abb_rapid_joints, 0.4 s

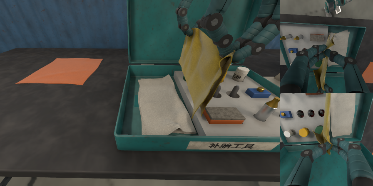R joints 75 80 -59 106 96 -91 -20, 439 -324 179, 1 1 -100, 44 90 1, 0, tips 0 4 141, 12 16 144, -12 18 145. L joints 138 -4 -103 69 -42 64 147, 291 -239 177, -1 0 -100, 44 90 0, 0, tips 0 3 140, 12 -7 144, -12 -7 144. Torso joints 485. Base. Head -26 37. Camera 186 -38 235, 72 -35 -61, -43 -90 0
T_ROB_R: MoveAbsJ [75.2,79.5,-59.1,105.5,95.5,-91.1,-20.0], vmax, fine, tool0;
T_ROB_R: g_MoveTo 0.0;
T_ROB_R: Set_thumb [0.0,4.0,141.1];
T_ROB_R: Set_index [11.5,15.7,144.5];
T_ROB_R: Set_middle [-11.5,18.4,145.1];
T_ROB_L: MoveAbsJ [137.8,-4.1,-103.2,68.9,-41.7,64.2,146.8], vmax, fine, tool0;
T_ROB_L: g_MoveTo 0.0;
T_ROB_L: Set_thumb [0.0,3.3,140.2];
T_ROB_L: Set_index [11.5,-7.1,144.3];
T_ROB_L: Set_middle [-11.5,-6.9,144.3];
Set_torso [484.6];
Set_base [0.0,0.0,0.0];
Set_head [-25.8,37.2];

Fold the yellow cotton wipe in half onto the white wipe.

T_ROB_R: MoveAbsJ [74.5,80.3,-59.0,105.9,95.6,-90.6,-20.6], vmax, fine, tool0;
T_ROB_R: Set_thumb [0.0,24.3,125.8];
T_ROB_R: Set_index [11.5,-0.9,137.2];
T_ROB_R: Set_middle [-11.5,-3.2,136.5];
T_ROB_L: MoveAbsJ [137.8,-4.9,-103.1,68.0,-41.6,64.4,146.9], vmax, fine, tool0;
T_ROB_L: Set_thumb [0.0,-13.9,129.5];
T_ROB_L: Set_index [11.5,10.8,135.1];
T_ROB_L: Set_middle [-11.5,10.8,135.0];
Set_base [0.1,0.2,0.0];
